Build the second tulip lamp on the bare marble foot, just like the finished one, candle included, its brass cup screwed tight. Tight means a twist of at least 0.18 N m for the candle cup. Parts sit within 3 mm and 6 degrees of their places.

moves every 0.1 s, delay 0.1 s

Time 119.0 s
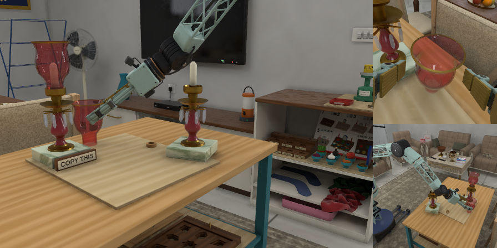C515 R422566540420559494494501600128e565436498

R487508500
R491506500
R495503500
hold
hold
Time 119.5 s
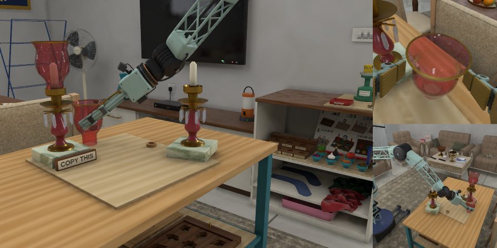C515 R417570539419559495494500600128e562444497

R500500500500500500463
hold
hold
hold
hold
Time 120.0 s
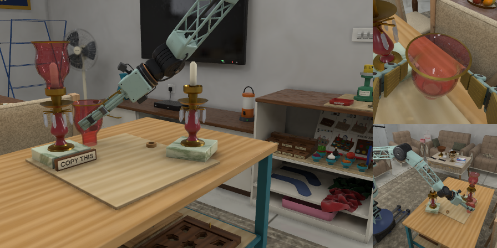C515 R417570539419559495494500600105e562444497

hold
hold
hold
R500500500500500500496
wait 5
R501492500500500500492
R503482499
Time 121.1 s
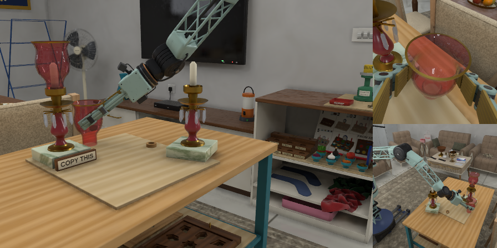C515 R417570539419559495494500600094e562444497

R509472498500500500500
R515466496
R524462493500500499500
R531459491
R535459490499500498500
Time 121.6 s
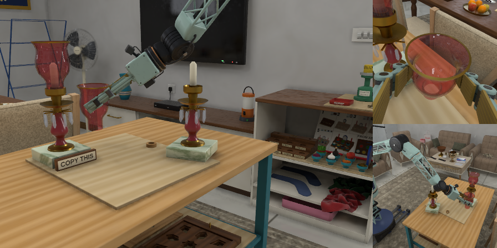C515 R427551537418557498496498600094e568420494

R535461490499500498500
R536462489499500499500
R538462489499500499500
R539463489499500498500
R539463490498500498500
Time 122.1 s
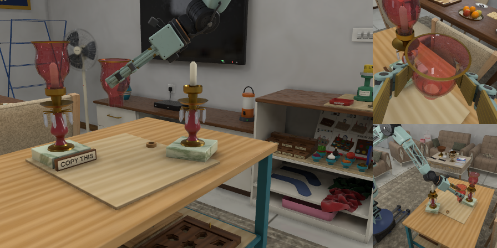C515 R447530531418558501500498600094e581392489

R539463489
R539464489499500499500
R540466489
R541467488499500499500
R542467489499500498500
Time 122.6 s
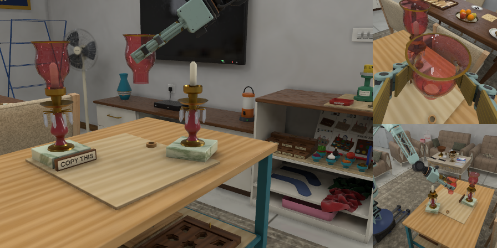C515 R469511525418558502502499600094e598368483

R542468489499500498500
R543470488499500499500
R543471488499500500500
R540475489499500499500
R536479491
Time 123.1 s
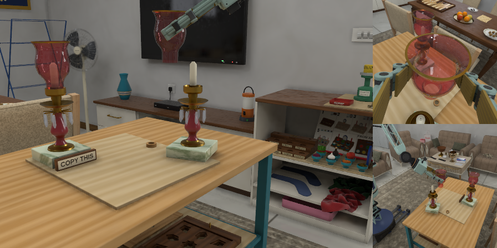C515 R493495519419558505505499600094e616350475

R529485492499500499500
R525490493
R518499495
R513505497
R506505499
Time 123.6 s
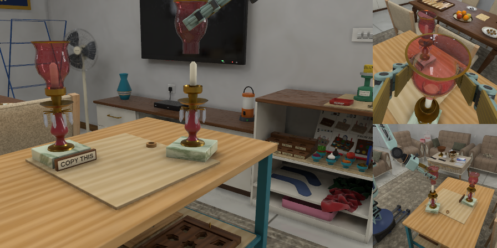C515 R505492516419558505505499600094e625343472

hold
hold
hold
R500507500
R500515499
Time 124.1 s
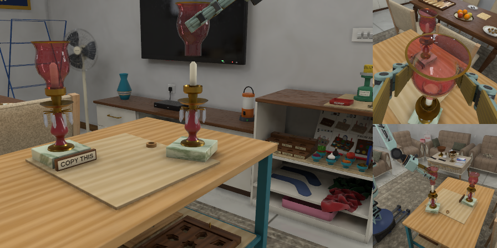C515 R506492516419559504505500600094e624344472

R500523500
R501526500
R500527500
R500526500
R501522500
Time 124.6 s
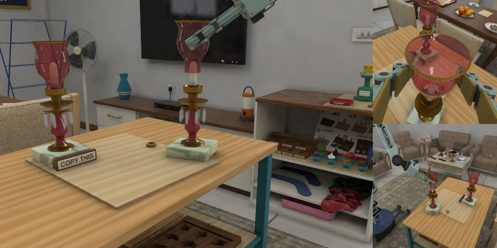C515 R505506516419558504505500600094e617351478

R501519500500500499500
R500515500
R500511500
R501510499
R500510499
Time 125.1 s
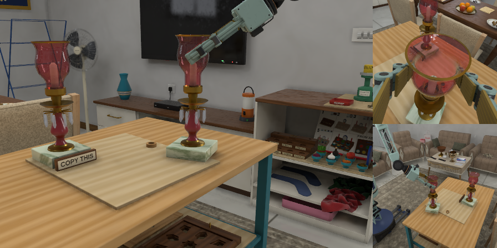C515 R506515516419559504505500600094e612357483

R500509500
R501507500
R501504500
hold
hold
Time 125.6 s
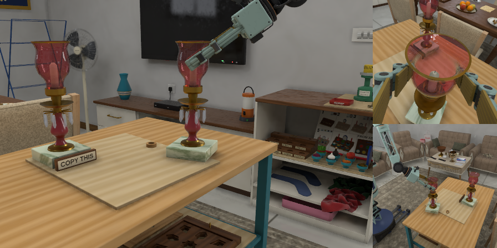C515 R506519516419559504505500600094e609360485

R500500500
R500501500500500500533
hold
hold
hold
hold
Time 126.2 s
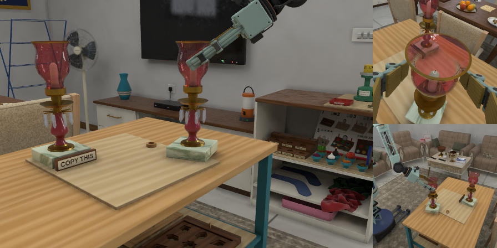C515 R506519516419559504505500600123e609360485

hold
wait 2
R506495500
R513490499
R520485499
R523482500
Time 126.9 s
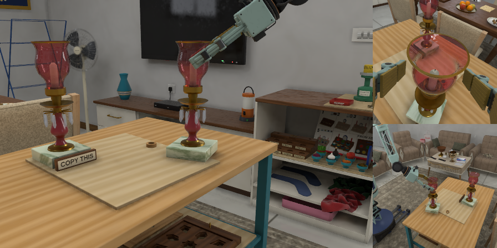C515 R510516515419559504505500600127e613356484

R529478499
R532474499
R530475499
R526476500
R522478499
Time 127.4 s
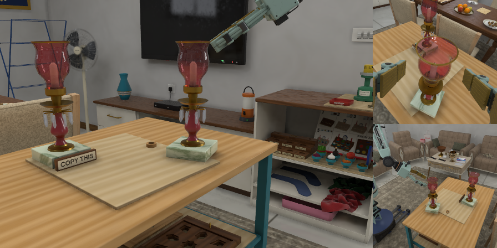C515 R524505515419559505505499600127e626346480

R519481499
R514485500
R510489500
R505494500
R502498501
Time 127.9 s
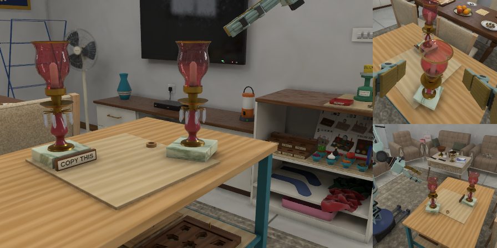C515 R533495514419559504505500600127e637339475

hold
hold
hold
hold
hold
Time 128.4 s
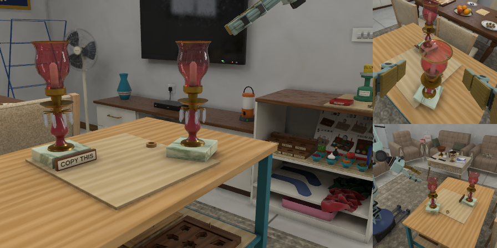C515 R534495515419559504505500600127e638338475

hold
hold
hold
hold
hold
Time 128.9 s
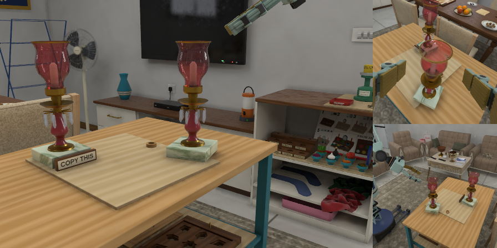C515 R534495514419559504505500600127e638338475

done
